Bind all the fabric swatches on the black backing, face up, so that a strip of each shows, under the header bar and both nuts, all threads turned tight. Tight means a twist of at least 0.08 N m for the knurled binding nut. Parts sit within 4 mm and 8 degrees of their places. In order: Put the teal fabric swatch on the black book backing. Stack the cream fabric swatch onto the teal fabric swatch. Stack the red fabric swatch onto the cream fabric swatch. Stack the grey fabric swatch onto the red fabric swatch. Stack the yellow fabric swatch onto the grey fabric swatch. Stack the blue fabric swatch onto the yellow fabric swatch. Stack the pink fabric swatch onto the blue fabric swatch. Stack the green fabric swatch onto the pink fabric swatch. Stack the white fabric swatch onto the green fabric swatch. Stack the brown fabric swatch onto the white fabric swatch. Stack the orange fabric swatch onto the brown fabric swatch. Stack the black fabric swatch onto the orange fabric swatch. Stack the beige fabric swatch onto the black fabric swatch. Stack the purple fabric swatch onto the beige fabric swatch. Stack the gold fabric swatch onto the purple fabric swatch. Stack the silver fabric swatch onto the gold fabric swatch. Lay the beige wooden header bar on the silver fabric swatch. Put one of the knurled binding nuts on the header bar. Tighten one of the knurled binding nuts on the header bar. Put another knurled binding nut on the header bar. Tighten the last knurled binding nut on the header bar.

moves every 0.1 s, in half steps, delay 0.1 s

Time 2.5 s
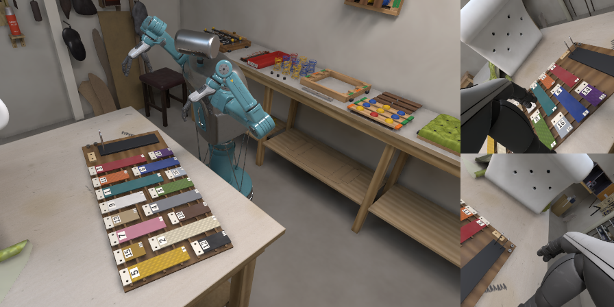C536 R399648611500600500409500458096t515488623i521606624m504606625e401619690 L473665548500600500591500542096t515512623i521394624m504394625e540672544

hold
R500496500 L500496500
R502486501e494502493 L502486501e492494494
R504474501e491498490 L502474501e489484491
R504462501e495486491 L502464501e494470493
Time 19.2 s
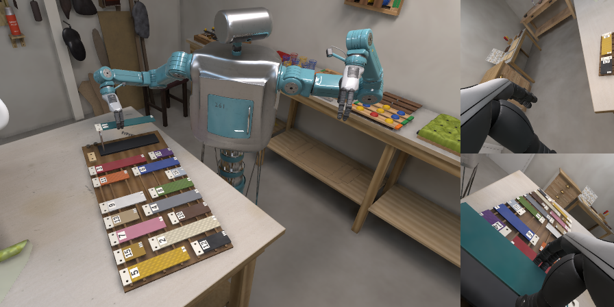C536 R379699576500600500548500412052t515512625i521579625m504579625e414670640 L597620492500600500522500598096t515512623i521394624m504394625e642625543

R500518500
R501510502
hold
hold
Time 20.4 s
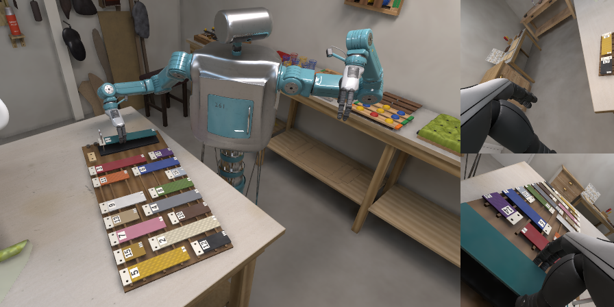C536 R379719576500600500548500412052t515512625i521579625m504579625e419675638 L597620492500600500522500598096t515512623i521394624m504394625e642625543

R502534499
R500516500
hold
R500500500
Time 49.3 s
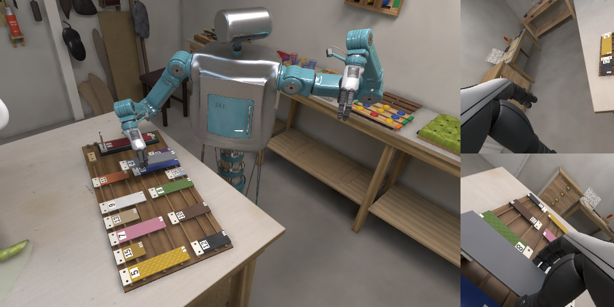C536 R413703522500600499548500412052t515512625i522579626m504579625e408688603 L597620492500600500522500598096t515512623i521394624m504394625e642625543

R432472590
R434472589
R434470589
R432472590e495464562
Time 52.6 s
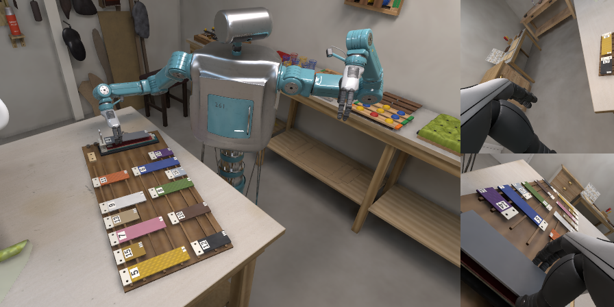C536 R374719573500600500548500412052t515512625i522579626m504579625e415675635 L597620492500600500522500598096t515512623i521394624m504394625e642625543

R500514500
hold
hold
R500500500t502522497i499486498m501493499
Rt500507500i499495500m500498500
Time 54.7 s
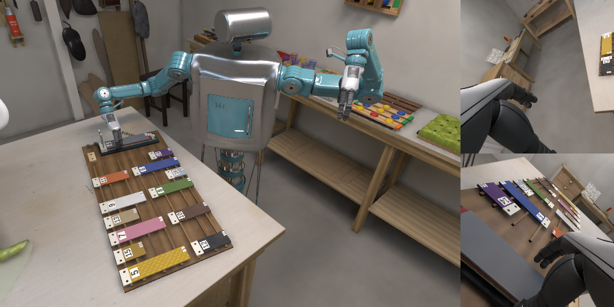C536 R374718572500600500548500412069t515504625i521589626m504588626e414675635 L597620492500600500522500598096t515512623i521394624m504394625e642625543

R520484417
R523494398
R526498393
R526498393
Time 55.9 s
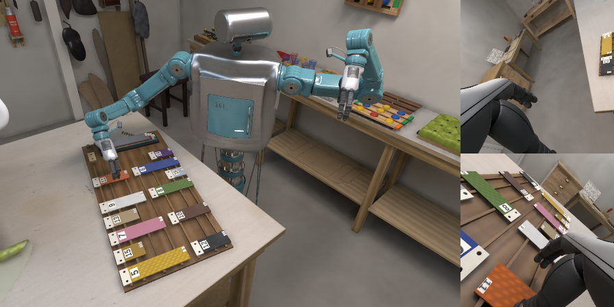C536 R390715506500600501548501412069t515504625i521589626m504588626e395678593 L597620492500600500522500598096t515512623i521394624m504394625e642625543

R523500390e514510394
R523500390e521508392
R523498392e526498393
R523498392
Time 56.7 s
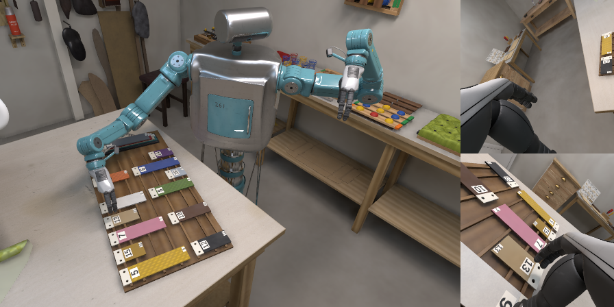C536 R400715461500600501548501412069t515504625i521589626m504588626e406673548 L597620492500600500522500598096t515512623i521394624m504394625e642625543

R509524464
R504518486
R501506496
hold
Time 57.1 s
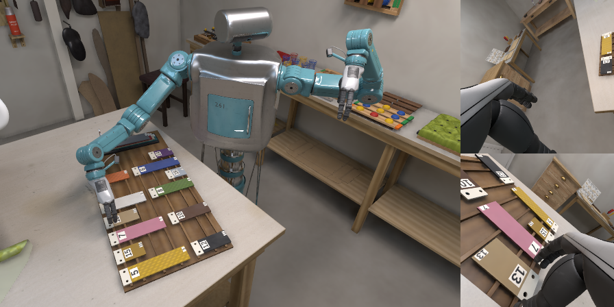C536 R401718456500600500548500412069t515504625i521589626m504588626e409671543 L597620492500600500522500598096t515512623i521394624m504394625e642625543

hold
hold
B504506500
B510515500
B517525499
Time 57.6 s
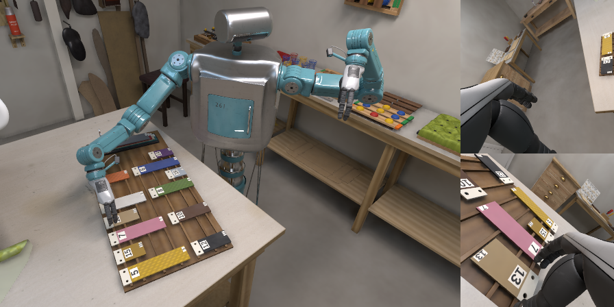C536 R403718455500600500548500412069t515504625i521589626m504588626e411671541 L598620490500600500522500598096t515512623i521394624m504394625e644625541

B524534499
B530542499
B533547499
B535550499
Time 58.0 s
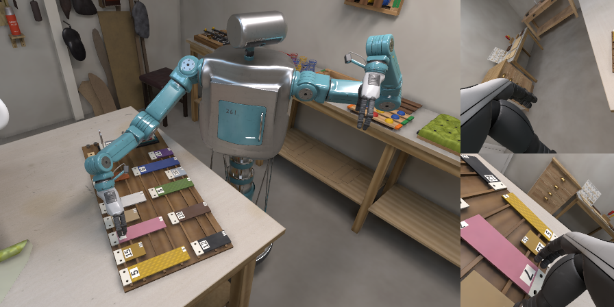C536 R417719439500600500548500412069t515504625i521589626m504588626e425671526 L613620473500600500522500598096t515512623i521394624m504394625e659625525

B536551499
B535550499
B533547499
B529541500
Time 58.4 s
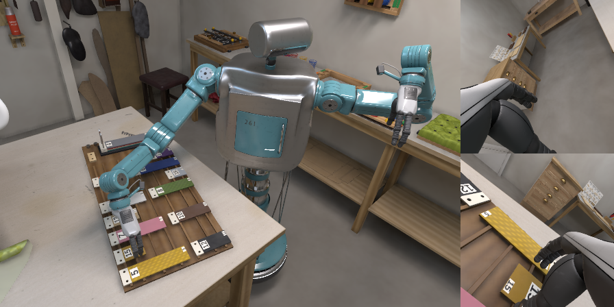C536 R435719419500600500547500412069t515504625i521589626m504588626e443671506 L631621453500600501522500597096t515512623i521394624m504394625e677625504

B524534500
B518525499
B511515499
hold
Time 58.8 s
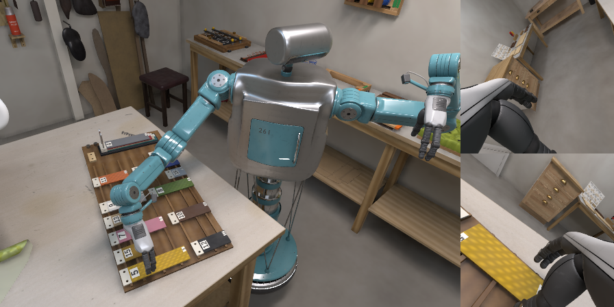C536 R445719408500600500547500412069t515504625i521589626m504588626e453671495 L641621441500600501522499597096t515512623i521394624m504394625e686625493

hold
hold
hold
hold
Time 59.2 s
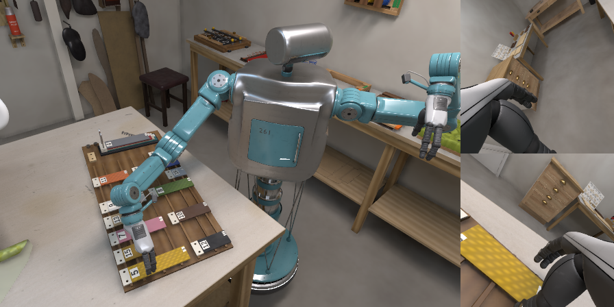C536 R444718409500600500547500412069t515504625i521589626m504588626e453671495 L640620442500600500522500597096t515512623i521394624m504394625e686625493

hold
hold
R501508498
R504514493500498500500
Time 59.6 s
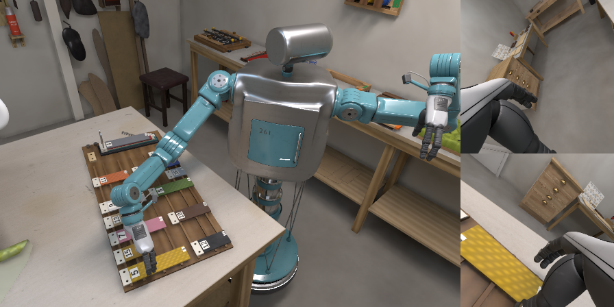C536 R444719408500600500547500412069t515504625i521589626m504588626e453671495 L640620442500600500522500597096t515512623i521394624m504394625e686625493

R502516493
R501514498
R502510499
hold
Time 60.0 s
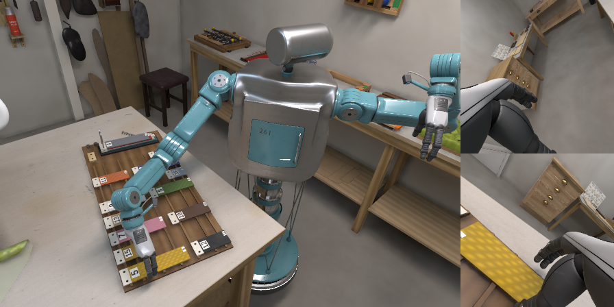C536 R445722407500600500548500412069t515504625i521589626m504588626e454671494 L640620442500600500522500597096t515512623i521394624m504394625e686625493

hold
hold
R498508501t500503500i500497500m500495500
R498518501
R499522498t500503500m500495500
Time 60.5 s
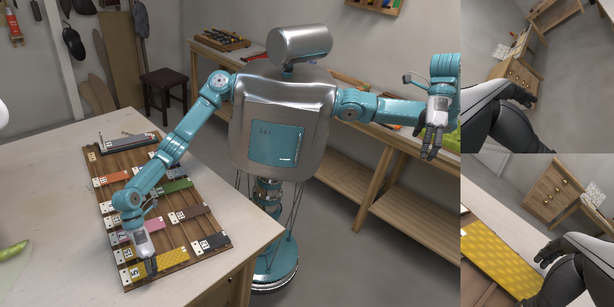C536 R445724407500600500548500412065t515506625i521587626m504585626e455671493 L640620442500600500522500597096t515512623i521394624m504394625e686625493

R499518498t500503500i500497500m500495500
R500510500t500503500i500497500m500494500
Rt500503500i500497500m500494500
Rt500503500i500496500m500494500
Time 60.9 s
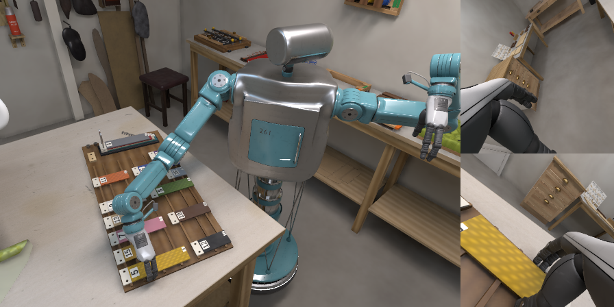C536 R445726407500600500548500412058t515509625i521584626m504579626e455671493 L640620442500600500522500597096t515512623i521394624m504394625e686625493

Rt500498500m500500499
Ri500496500
Ri500495500
Ri500495500
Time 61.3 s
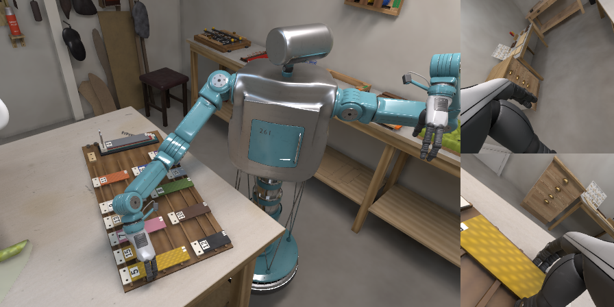C536 R445726407500600500548500412057t515507625i521579626m504579625e455671493 L640620442500600500522500597096t515512623i521394624m504394625e686625493

Ri500498499
Rt500510500i500495499m500497500
Rt501521498i500489498m500494499
R500498500t502528496i500484497m500491498
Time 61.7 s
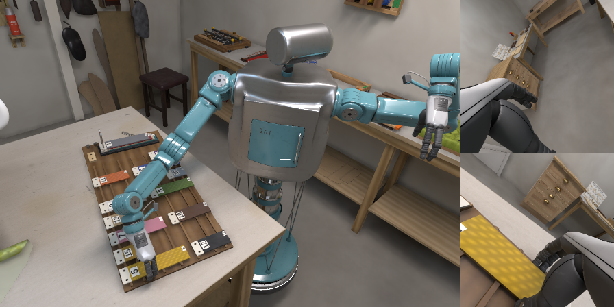C536 R445726407500600500548500412054t515509625i521577625m504578625e455671493 L640620442500600500522500597096t515512623i521394624m504394625e686625493

R500494500i500483497
R500478500t502527496i500480496m500489498
R500460500
R500452500
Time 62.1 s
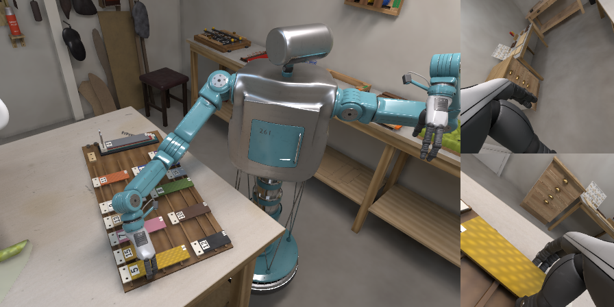C536 R445722407500600500548500412052t515510625i522577625m504577625e454671494 L640620442500600500522500597096t515512623i521394624m504394625e686625493

R500456500
R500474500
hold
hold
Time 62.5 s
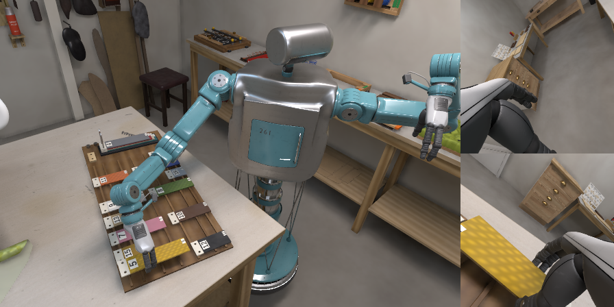C536 R445716407500600500548500412052t515510625i522576625m504577625e453670494 L640620442500600500522500597096t515512623i521394624m504394625e686625493

B499499500
B495493500
B488482500
B480470500
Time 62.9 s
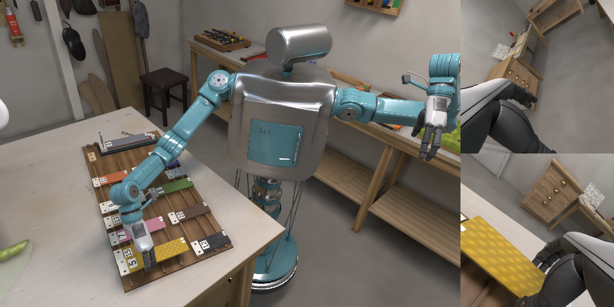C536 R442716410500600500548500412052t515510625i522576625m504577625e450670497 L638621444500600501522499597096t515512623i521394624m504394625e683625496

B474460499
B469454499
B468452499
B469454500
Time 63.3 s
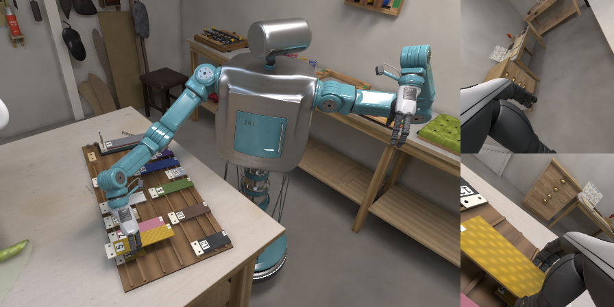C536 R426716428500600500548500412052t515510625i522576625m504577625e434670514 L621620462500600500523500597096t515512623i521394624m504394625e667625513

B472460500
B478468500
B486479500
B494491500
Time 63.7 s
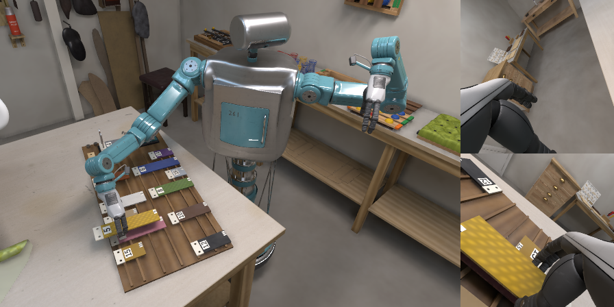C536 R413716441500600500548500412052t515510625i522576625m504577625e422670527 L609620475500600500523500597096t515512623i521394624m504394625e655625526

hold
hold
hold
hold
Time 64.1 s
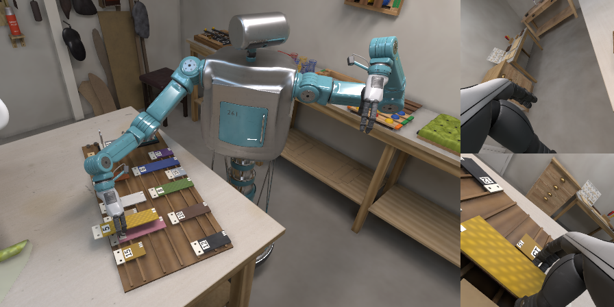C536 R414716441500600500548500412052t515510625i522576625m504577625e422670527 L609620475500600500523500597096t515512623i521394624m504394625e655625526

hold
hold
R495496520
R487490543
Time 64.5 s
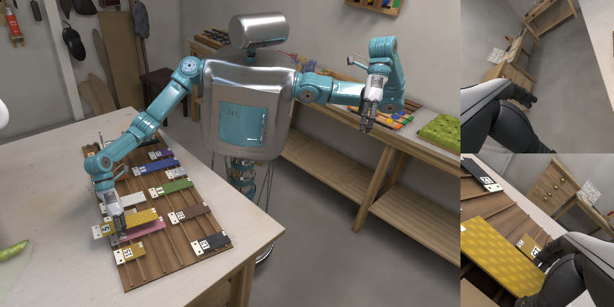C536 R413716442500600500548500412052t515510625i522576625m504577625e421671529 L609620475500600500523500597096t515512623i521394624m504394625e655625526

R478484571t503528495i498481496
R476480590
R473478603
R472476608
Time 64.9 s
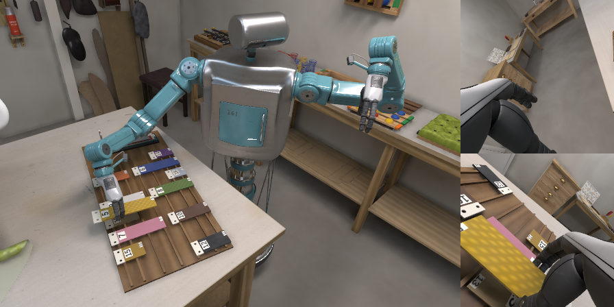C536 R408712460499600500548500412052t517509625i520576625m504576625e413676547 L609620475500600500523500597096t515512623i521394624m504394625e655625526

R470476608
R470478608
R470478608t500528495
R471476610
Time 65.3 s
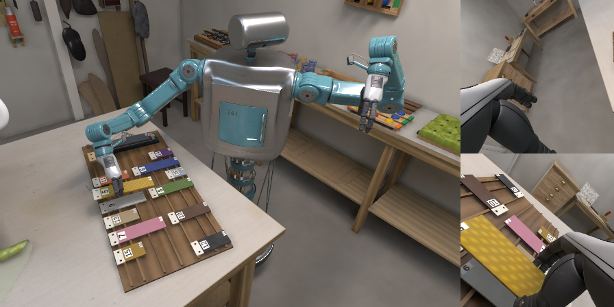C536 R401707483499600499548500412052t517509625i520576625m504576625e407676569 L609620475500600500523500597096t515512623i521394624m504394625e655625526

R468476609e492488596
R468476609e502490589
R470476608e511492582
R470476608e517496576
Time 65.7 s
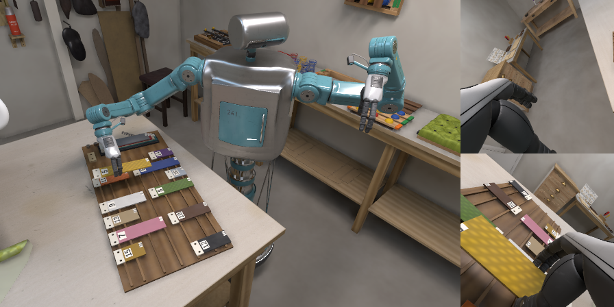C536 R395702505499600499548500412052t516509624i520576625m504576625e406674588 L609620475500600500523500597096t515512623i521394624m504394625e655625526

R468478609
R468478609
R468478609
R469478611
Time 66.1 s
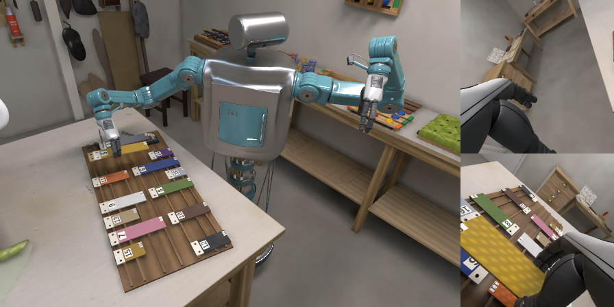C536 R388697528500600499548500412052t516509624i520576625m504576625e412674602 L609620475500600500523500597096t515512623i521394624m504394625e655625526

R469478611e522486556
R469478611t500528495i500482496m501491497e518462570
R469482611e516454570
R469484611e519452565
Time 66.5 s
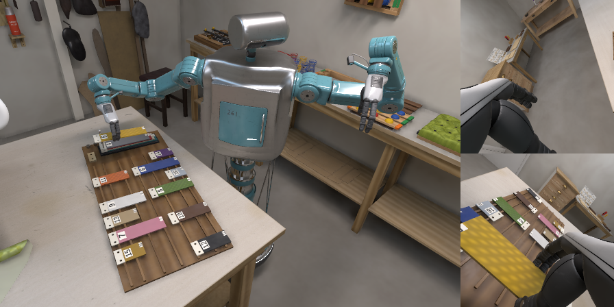C536 R382692551500600499548500412052t515509624i520576625m504577625e416668615 L609620475500600500523500597096t515512623i521394624m504394625e655625526

R470492606e520466550
R473498597e520470540
R479508574e516472533
R486510547e508480521
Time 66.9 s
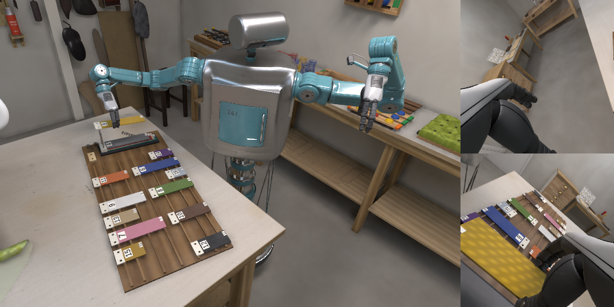C536 R376692572500600500548500412052t514509624i520576625m504577625e420661625 L609620475500600500523500597096t515512623i521394624m504394625e655625526

R492508523e505492509
R498504507
hold
hold
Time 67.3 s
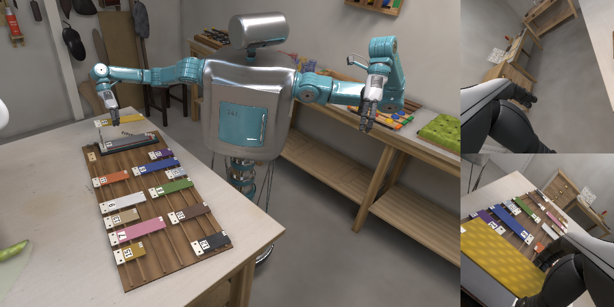C536 R375692574500600500548500412052t514509624i520576625m504577625e420660626 L609620475500600500523500597096t515512623i521394624m504394625e655625526

R501514498
R501530496
R501538496
R501538496
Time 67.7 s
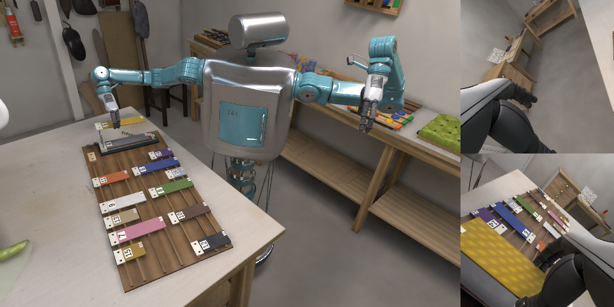C536 R375698574500600500548500412052t514509624i520576625m504577625e421662625 L609620475500600500523500597096t515512623i521394624m504394625e655625526

R501530498
R502520499
R500510500
hold
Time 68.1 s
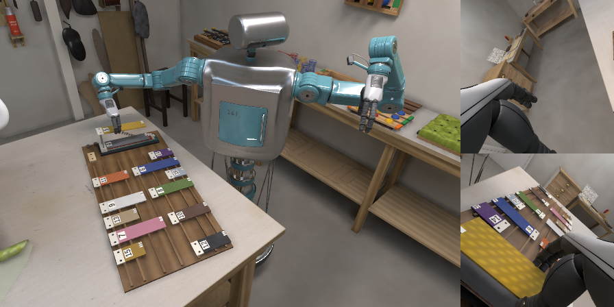C536 R376702573500600500548500412052t514509624i520576625m504577625e422663625 L609620475500600500523500597096t515512623i521394624m504394625e655625526

hold
hold
R500520500
R500544500
R500564500
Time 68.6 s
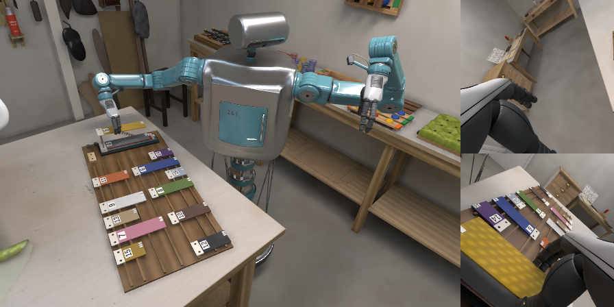C536 R375705573500600500548500412052t514509624i520576625m504577625e422665624 L609620475500600500523500597096t515512623i521394624m504394625e655625526

R500570500
R500560500
R500542500
R500522500
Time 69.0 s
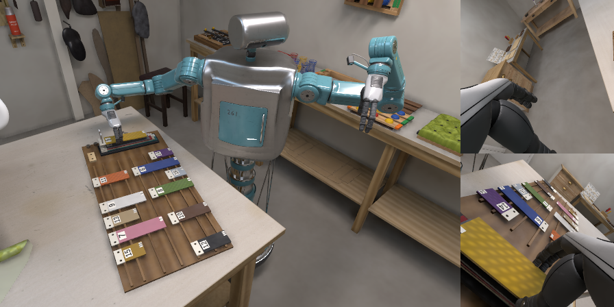C536 R375718573500600500548500412052t514509624i520576625m504577625e424669622 L609620475500600500523500597096t515512623i521394624m504394625e655625526

R500508500
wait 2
R500500500t502521498i500486498m500493498
Rt501507500i500495500m500497500
R500502500t500499500i500501500m500501500
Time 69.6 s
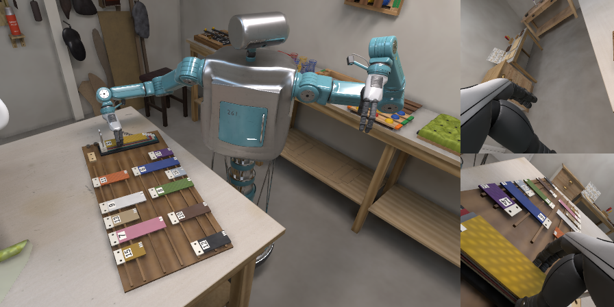C536 R375720573500600500548500412053t515509624i520576625m504577625e424669622 L609620475500600500523500597096t515512623i521394624m504394625e655625526

Rt500499500i500501500m500501500
R500498500t500499500i500502500m500502500
R500494500t500498500i500502500m500502500
R503480497t500496500i500507500m500507500
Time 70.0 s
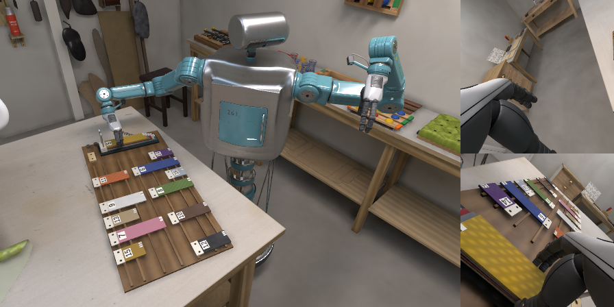C536 R375720573500600500548500412057t515506624i520579626m504579625e424669622 L609620475500600500523500597096t515512623i521394624m504394625e655625526

R510466491t500495500i500510500m500509500
R532472468t500499500
R556486442m500504500
R569494427i501501500
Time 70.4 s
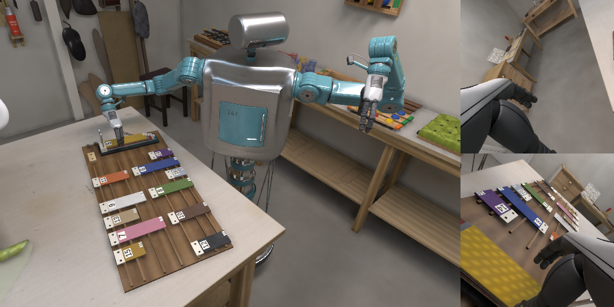C536 R380715569500600500548500412070t515503624i520588626m504587625e426670624 L609620475500600500523500597096t515512623i521394624m504394625e655625526

R574498423t500501500e519516501
R576502422
R576506424
R576508422
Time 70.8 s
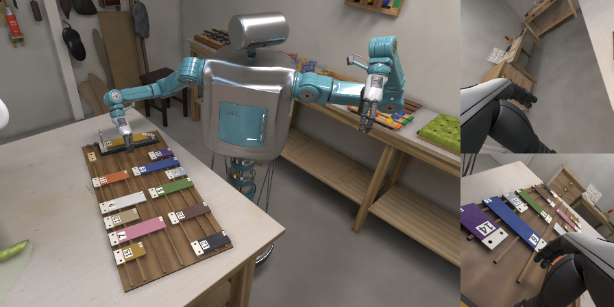C536 R396715553500600501548501412069t515504624i521589626m504588625e429673623 L609620475500600500523500597096t515512623i521394624m504394625e655625526

R574512423
R571516428
R563518436
R544524456
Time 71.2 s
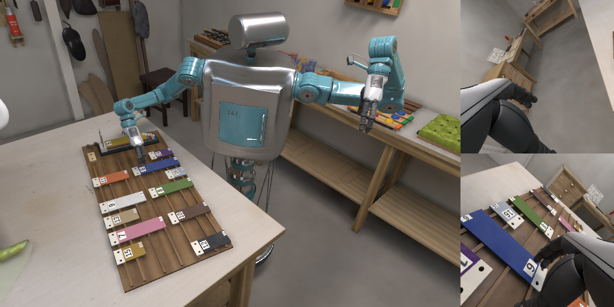C536 R412718537500600501548501412069t515504624i521589626m504588625e429678618 L609620475500600500523500597096t515512623i521394624m504394625e655625526

R523526477
R508518492
hold
hold
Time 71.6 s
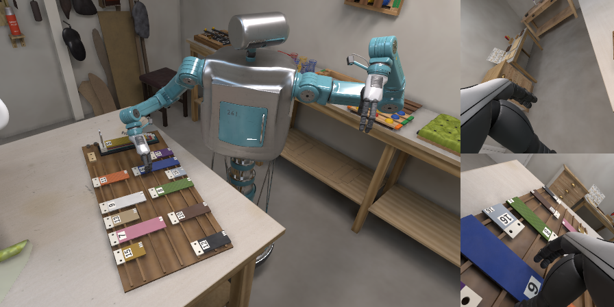C536 R416722532500600500548500412069t515504624i521589626m504588625e430680616 L609620475500600500523500597096t515512623i521394624m504394625e655625526

hold
R500510500t500505500i500496500m500495500
R500520500
R500522500t500505500i500496500m500495500
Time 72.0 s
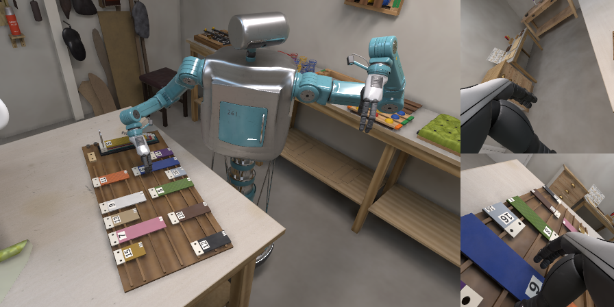C536 R416724532500600500548500412063t515508624i521586626m504585625e431680616 L609620475500600500523500597096t515512623i521394624m504394625e655625526

R500518500t500505500i500496500m500495500
R500510500t500505500i500496500m500495500
Rt500504500i500495500m500495500
Rt500499500i500495500m500501500
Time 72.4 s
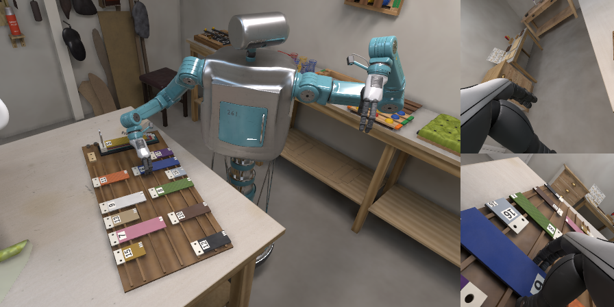C536 R416726532500600500548500412055t515511624i521581626m504581625e431681616 L609620475500600500523500597096t515512623i521394624m504394625e655625526

Rt500504500i500498500m500499500
Rt501516499i499492499m500495499
Rt502526496i499486498m500492498
Rt502528495i499484497m500491498
Rt502528495i500482497m500489498
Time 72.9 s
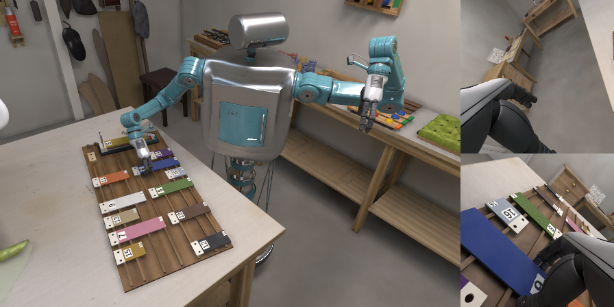C536 R416726532500600500548500412052t515513625i521580625m504580625e431681616 L609620475500600500523500597096t515512623i521394624m504394625e655625526

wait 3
R500494500
R500478500
R495460504
R478444517
